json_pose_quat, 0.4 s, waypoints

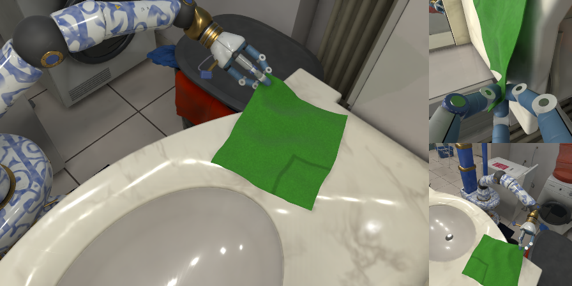R 706 -317 908, 25 -89 -38, 53 45 -71, 1, tips 0 -7 148, 7 6 148, -8 5 148. Camera 187 -677 1552, 40 39 -83, 74 -67 3
{"arm": {"position": [0.706, -0.317, 0.908], "rotation": [0.259, 0.170, 0.812, -0.494], "gripper": 0.001, "thumb": [0.000, -0.007, 0.148], "index": [0.007, 0.006, 0.148], "middle": [-0.008, 0.005, 0.148]}}

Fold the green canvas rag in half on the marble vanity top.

{"arm": {"position": [0.693, -0.331, 0.938], "rotation": [0.353, 0.430, 0.729, -0.399], "gripper": 0.000, "thumb": [0.000, 0.006, 0.141], "index": [-0.008, -0.004, 0.139], "middle": [0.007, -0.004, 0.139]}}
